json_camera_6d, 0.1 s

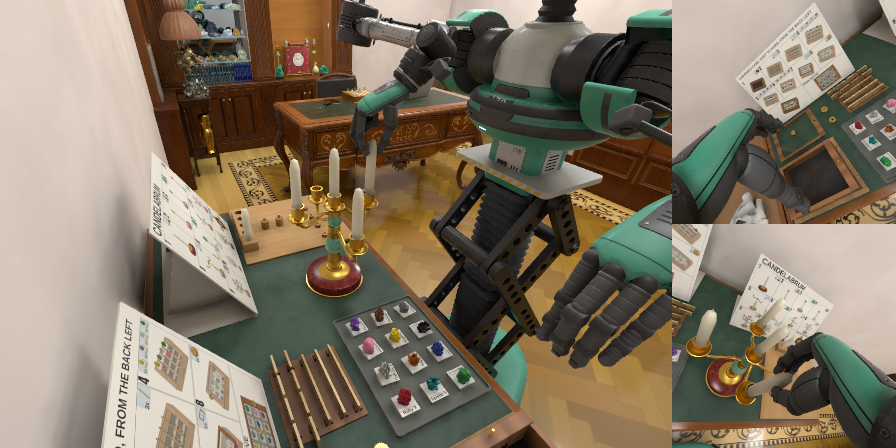R 77 -160 716, -3 83 56, -100 1 -7, 13, tips 15 32 124, 24 60 125, 6 60 126, -10 43 56, -22 41 51. L 262 94 346, 0 85 53, 91 -22 34, 96, tips 15 12 123, 21 -106 124, 4 -106 125, -13 -107 122, -28 -104 102. Base. Camera 579, 0 -85 -53
{"right": {"position": [0.077, -0.160, 0.716], "rotation": [0.064, 0.562, -0.825, -0.997, 0.011, -0.070], "gripper": 0.013, "thumb": [0.015, 0.032, 0.124], "index": [0.024, 0.060, 0.125], "middle": [0.006, 0.060, 0.126], "ring": [-0.010, 0.043, 0.056], "little": [-0.022, 0.041, 0.051]}, "left": {"position": [0.262, 0.094, 0.346], "rotation": [-0.405, -0.482, 0.777, 0.914, -0.216, 0.343], "gripper": 0.096, "thumb": [0.015, 0.012, 0.123], "index": [0.021, -0.106, 0.124], "middle": [0.004, -0.106, 0.125], "ring": [-0.013, -0.107, 0.122], "little": [-0.028, -0.104, 0.102]}, "base": [0.000, 0.000, 0.000]}

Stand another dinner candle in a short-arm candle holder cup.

{"right": {"position": [0.076, -0.147, 0.724], "rotation": [0.065, 0.561, -0.825, -0.997, 0.011, -0.071], "gripper": 0.000, "thumb": [0.016, 0.043, 0.121], "index": [0.023, 0.054, 0.123], "middle": [0.006, 0.054, 0.123], "ring": [-0.011, 0.043, 0.055], "little": [-0.022, 0.041, 0.051]}, "left": {"position": [0.262, 0.095, 0.346], "rotation": [-0.405, -0.482, 0.777, 0.914, -0.216, 0.343], "gripper": 0.096, "thumb": [0.015, 0.012, 0.123], "index": [0.021, -0.106, 0.124], "middle": [0.004, -0.106, 0.125], "ring": [-0.013, -0.107, 0.122], "little": [-0.028, -0.104, 0.102]}, "base": [0.000, 0.000, 0.000]}
